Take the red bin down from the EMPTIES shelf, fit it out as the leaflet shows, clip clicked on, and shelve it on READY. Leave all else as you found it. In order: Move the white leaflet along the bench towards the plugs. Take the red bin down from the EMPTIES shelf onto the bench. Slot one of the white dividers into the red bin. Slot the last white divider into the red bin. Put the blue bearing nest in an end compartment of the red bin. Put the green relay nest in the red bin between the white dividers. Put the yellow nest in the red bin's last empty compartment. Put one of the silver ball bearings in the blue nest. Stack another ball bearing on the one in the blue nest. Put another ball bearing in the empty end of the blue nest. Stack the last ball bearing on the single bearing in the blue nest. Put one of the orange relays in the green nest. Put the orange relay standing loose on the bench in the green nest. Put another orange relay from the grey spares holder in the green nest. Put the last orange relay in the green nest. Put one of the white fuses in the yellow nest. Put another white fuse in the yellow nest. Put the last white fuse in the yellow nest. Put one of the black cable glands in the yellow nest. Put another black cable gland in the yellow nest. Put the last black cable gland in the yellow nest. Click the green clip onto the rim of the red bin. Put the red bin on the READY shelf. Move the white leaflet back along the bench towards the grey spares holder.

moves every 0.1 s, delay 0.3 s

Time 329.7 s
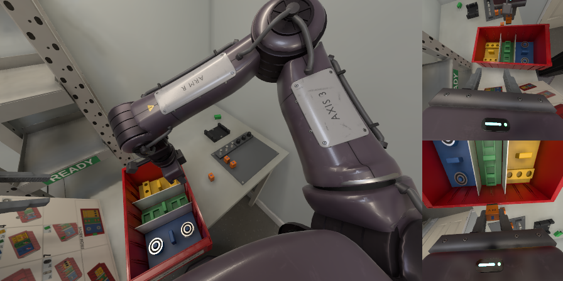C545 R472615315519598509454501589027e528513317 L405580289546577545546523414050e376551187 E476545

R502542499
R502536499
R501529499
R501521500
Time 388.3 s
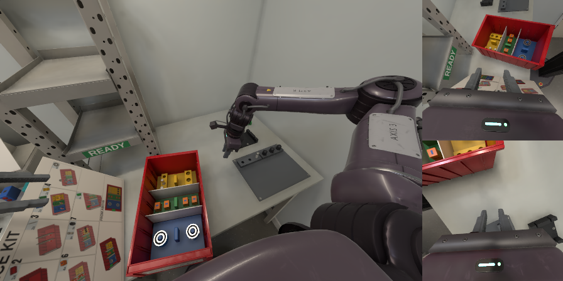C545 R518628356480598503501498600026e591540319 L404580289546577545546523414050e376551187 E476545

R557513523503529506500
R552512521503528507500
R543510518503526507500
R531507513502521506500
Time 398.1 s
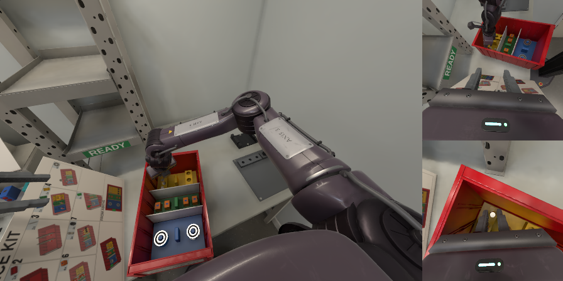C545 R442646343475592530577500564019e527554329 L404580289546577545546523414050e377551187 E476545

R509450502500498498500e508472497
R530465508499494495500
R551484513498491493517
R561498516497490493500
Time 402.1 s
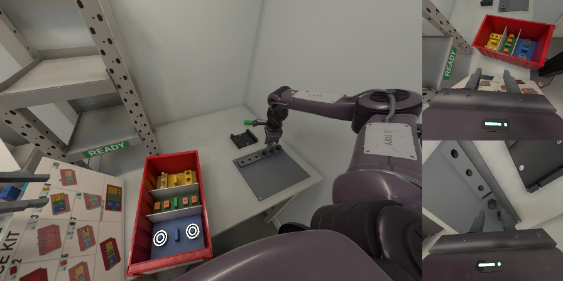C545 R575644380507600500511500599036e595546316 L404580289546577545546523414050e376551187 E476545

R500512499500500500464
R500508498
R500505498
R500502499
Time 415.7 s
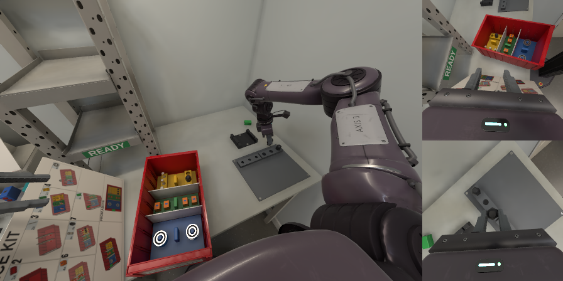C545 R573631379539591491477501403024e577539326 L404580289546577545546523414050e375551187 E476545

R445486472500511500500e466483501
R444488472499511500500e465489501
R444490473499511500500e464492501
R443491473499511501500e462491498
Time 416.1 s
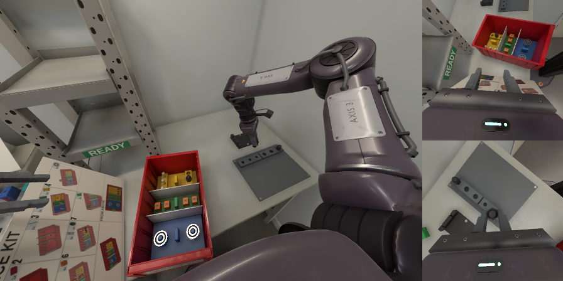C545 R550623367538591485461501408024e565527326 L404580289546577545546523414050e376551187 E476545

R443492472500511501500e459488494
R444493473500511501500e458488492
R444494473500511501500e460495493
R443497473500511501500e462500493
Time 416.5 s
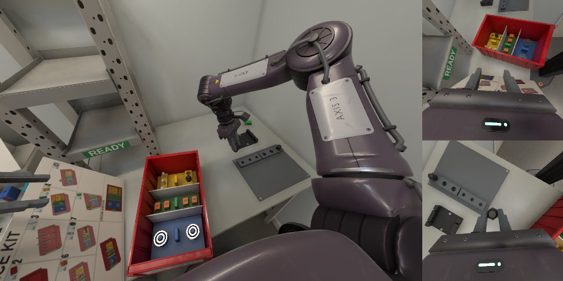C545 R524618356535591478446500416024e551521325 L404580289546577545546523414050e376551187 E476545

R444500473500511501500e462505494
R444502473500511501500e464510495
R445507473500512501500e466519498
R449514475500513501500e469528501
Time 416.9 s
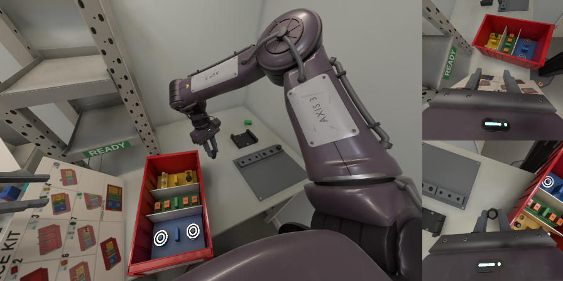C545 R499616344531591473433501426024e534518322 L404580289546577545546523414050e376552187 E476545

R465529483499510501500e477533504
R483542491500506501500e485533506
R495541496500503501500
R501533499
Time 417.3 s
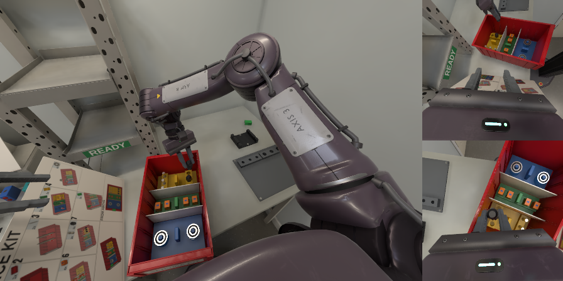C545 R475621333525591468420501440024e521525321 L404580289546577545546523414050e377551187 E476545

R502522500
R502513499501500500500
R501506498
R501503499
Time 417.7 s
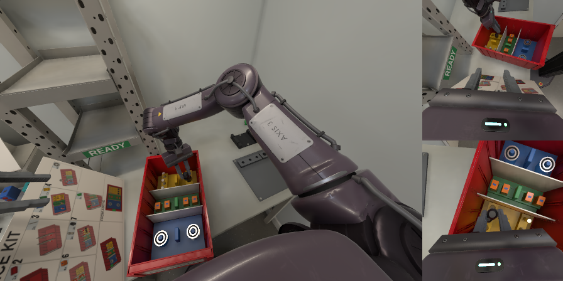C545 R472638332523591466418500443024e516537323 L405580289546577545546523414050e376551187 E476545

hold
hold
hold
hold
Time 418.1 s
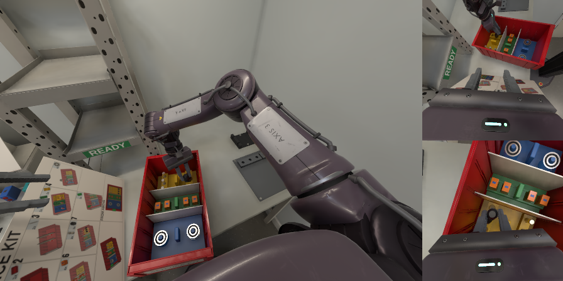C545 R472641332524591467418500443024e516540323 L404580289546577545546523414050e377551187 E476545

R502499499
hold
R503499499
R504499499
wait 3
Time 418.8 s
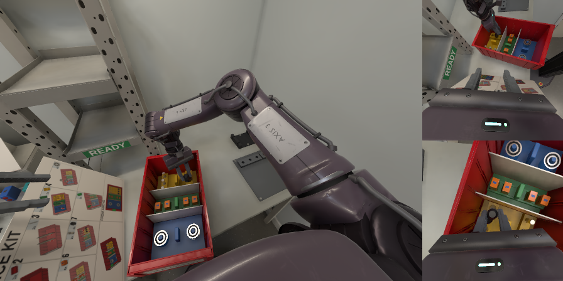C545 R473641332524591467418500443024e516540323 L404580289546577545546523414050e377551187 E476545

R504509495
R507518491
R506520493
R503517497
R502513498
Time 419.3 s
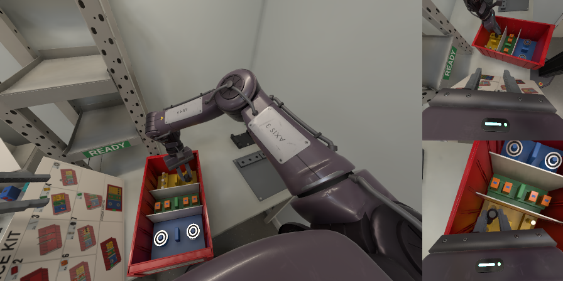C545 R473642331524591467418500443024e517541324 L404580289546577545546523414050e377551187 E476545

R501509499
R502508499
R502507499
R502507500
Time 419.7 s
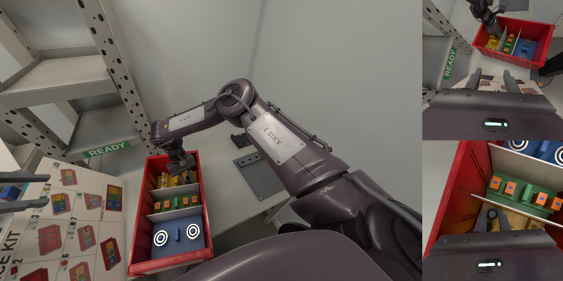C545 R475650329524591466418500443024e517546325 L404580289546577545546523414050e376551187 E476545

R502507500
hold
R501500499
hold
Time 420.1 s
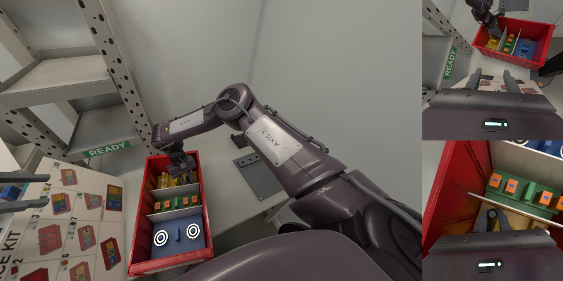C545 R475654330524591467418500443024e517548325 L404580289546577545546523414050e376551187 E476545

hold
R501500499500500500510
R501500499500500500505
hold
hold
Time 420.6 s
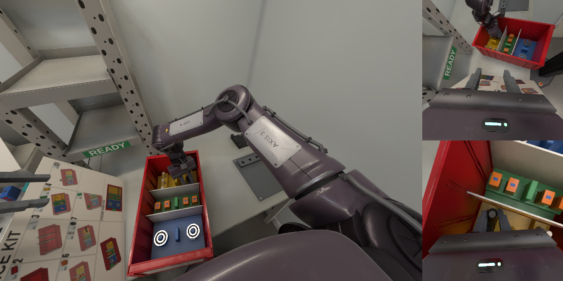C545 R475655330524591467418500443024e516549325 L404580289546577545546523414050e376551187 E476545

hold
hold
R502487499
R502466499e504476499
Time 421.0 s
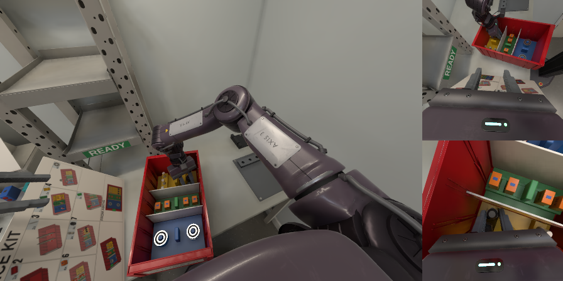C545 R475655330524591466418500443029e516549325 L404580289546577545546523414050e376551187 E476545

R502451499e507466498
R502447499e506468496
R505448501500497501500e507467494
R512450505500492503500e511465493
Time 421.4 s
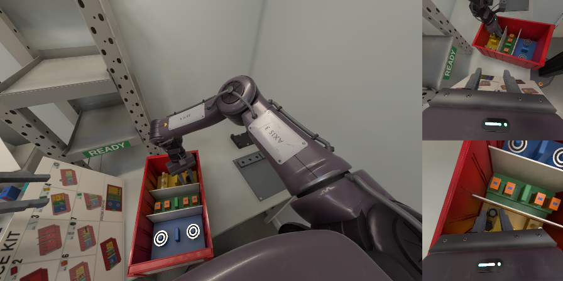C545 R475645329524591467418500443029e518544325 L405580289546577545546523414050e377551187 E476545

R526461512501485504507e520464493
R543477520502479505500e530469496
R554491525502476506500e537478499
R557499526502476505500e538484499
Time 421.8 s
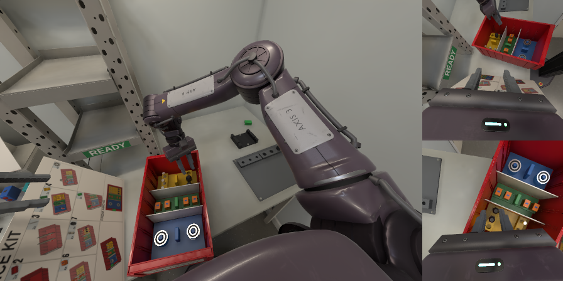C545 R478623332523592470423498436029e524528323 L404580289546576545546523414050e377551187 E476545

R557504526503477504500e538493501
R556506526503478503500e540500502
R556508526502479503500e541506503
R556508526502479502500e542510502
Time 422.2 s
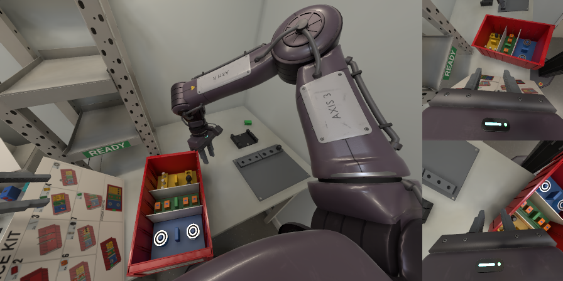C545 R501620343524595482451496413036e540517322 L404580289546577545546523414050e376551187 E476545

R556510525502479501500e542514501
R556511525503479500500e542518499
R555511526503479500500e542520496
R555512526502479500500e541524494
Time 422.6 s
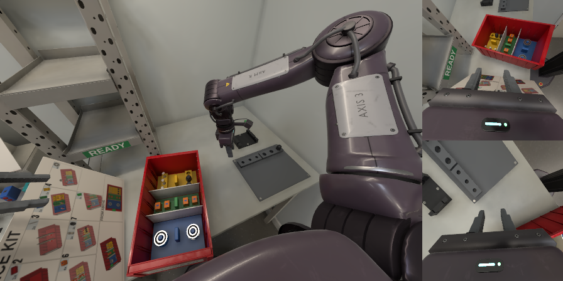C545 R525623355524597493482497402036e560518323 L404580289546577545546523414050e376551187 E476545

R555512525502479499500e539526492
R555512525503479498500e537527489
R554513526503478498500e536529486
R554514526503478497500e533533485
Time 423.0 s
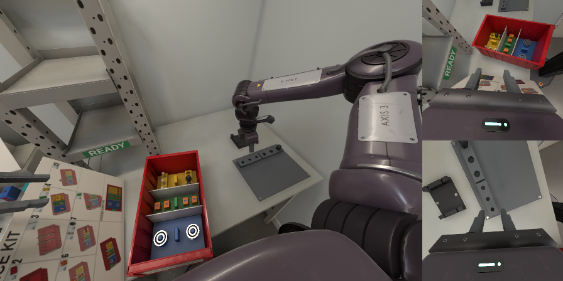C545 R549629366524597504514500401036e580527321 L404580289546577545546523414050e376551187 E476545

R554513526503478496500e529531483
R554513526503478496500e524528483
R551512524503478495500e519524485
R544511521503479495500e514517487
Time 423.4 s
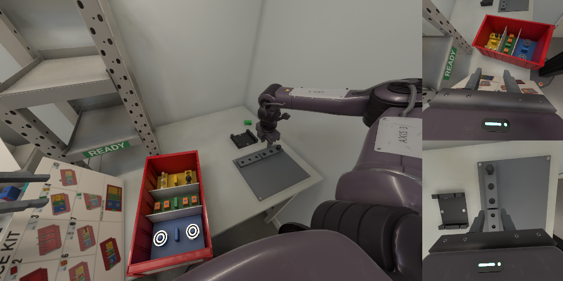C545 R573635378524596515546502411036e597540314 L404580289546577545546523414050e376551187 E476545

R532508516503483496500
R519504510503487496500
R509501506502491497500
R504499502501496499500
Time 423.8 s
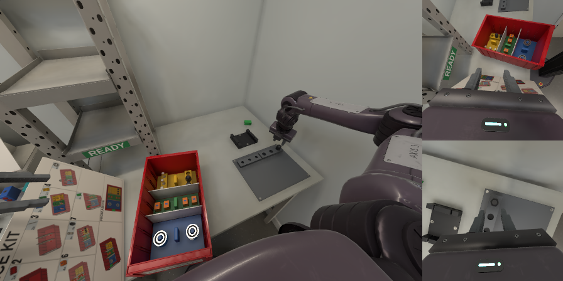C545 R594641388524594526572501431036e606550307 L404580289546577545546523414050e375551187 E476545

R501499501
R500499500
hold
hold
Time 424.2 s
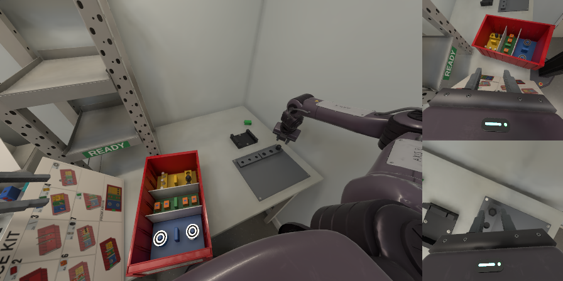C545 R598642390524592530579500439036e608552305 L404580289546577545546523414050e376551187 E476545

hold
hold
R498498499
R497498499
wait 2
R501510498500498500500
